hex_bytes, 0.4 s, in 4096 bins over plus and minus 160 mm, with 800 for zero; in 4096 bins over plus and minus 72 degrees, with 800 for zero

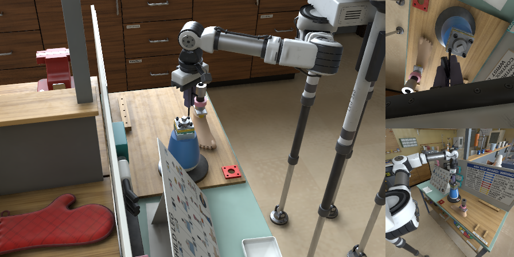R 11 797 1143, -1 100 1, -71 0 -71, 4. Base. Camera 1865, 2 62 79, 100 -3 0

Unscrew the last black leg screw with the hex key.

7FF8077FF8017FDD83FF4800800800
